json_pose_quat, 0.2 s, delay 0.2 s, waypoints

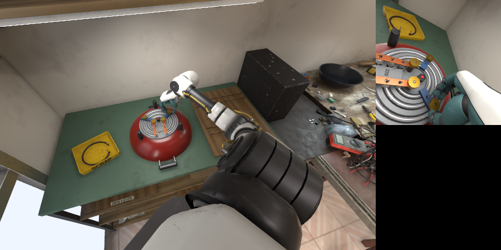R 482 -454 136, 0 -1 -100, 91 41 -1, 28, tips 15 25 124, 23 69 125, 6 68 125, -10 40 66, -21 40 59. Base. Head -51 51. Camera 38 -65 732, 40 -49 -78, -78 -63 0
{"arm": {"position": [0.482, -0.454, 0.136], "rotation": [0.003, 0.542, 0.840, -0.007], "gripper": 0.028, "thumb": [0.015, 0.025, 0.124], "index": [0.023, 0.069, 0.125], "middle": [0.006, 0.068, 0.125], "ring": [-0.010, 0.040, 0.066], "little": [-0.021, 0.040, 0.059]}, "base": [0.000, 0.000, 0.000], "head": [-0.890, 0.888]}

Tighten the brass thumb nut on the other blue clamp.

{"arm": {"position": [0.483, -0.456, 0.133], "rotation": [0.002, 0.211, 0.978, -0.005], "thumb": [0.016, 0.026, 0.124], "ring": [-0.010, 0.040, 0.065]}}
